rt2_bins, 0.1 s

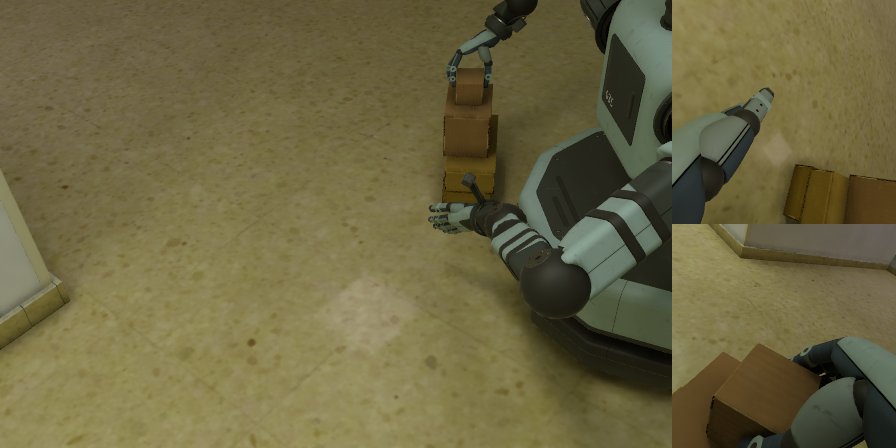R 278 -436 260, 12 45 -88, 97 -24 1, 55, tips 12 7 104, 18 73 105, 3 74 105, -10 74 102. L 352 -106 226, -21 -98 -5, -64 10 76, 25, tips 46 -87 62, 23 -120 82, 4 -129 86, -14 -122 82. Camera 587 1029 1176, 1 -75 -66, -99 6 -8

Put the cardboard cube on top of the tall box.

0 128 128 128 128 128 128 129 128 128 128 128 128 128 128 128 128 128 128 128 128 128 128 128 128 128 177 128 128 128 128 128 128 128 128 128 128 128 128
